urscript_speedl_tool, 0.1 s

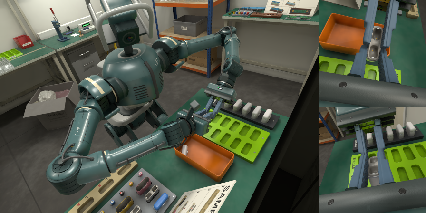R 107 491 518, 64 33 70, 74 -1 -67, 17. L 121 511 533, -56 55 -62, -74 1 68, 21. Base. Camera 643, -10 63 77, 99 15 0

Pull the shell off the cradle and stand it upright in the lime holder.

speedl(in_tool([0.043, -0.001, -0.002, 0.00, 0.00, 0.00]), a=5) # right
rq_move(255) # right
speedl(in_tool([-0.017, -0.002, 0.027, 0.00, 0.00, 0.00]), a=5) # left
rq_move(254) # left
set_base([0.000, 0.000, 0.00])
